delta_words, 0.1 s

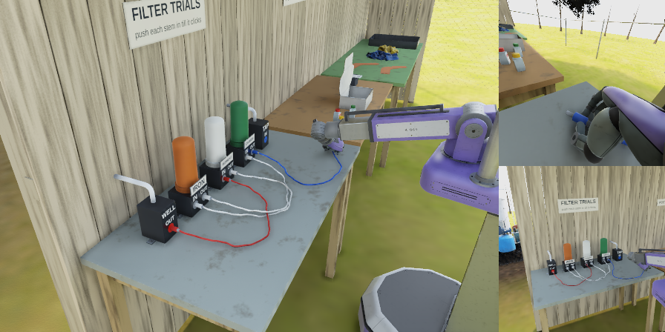R 396 830 1653, -6 85 52, 99 -1 13, 0, tips 19 36 104, 19 60 103, 7 32 72, -8 28 66, -17 30 57. Base. Camera 837, 0 48 88, 100 1 0

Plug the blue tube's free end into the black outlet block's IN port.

R left 22 up 28 away 4 ccw 3t502521484i505477482m500499496r500500496l500500498 B500500500
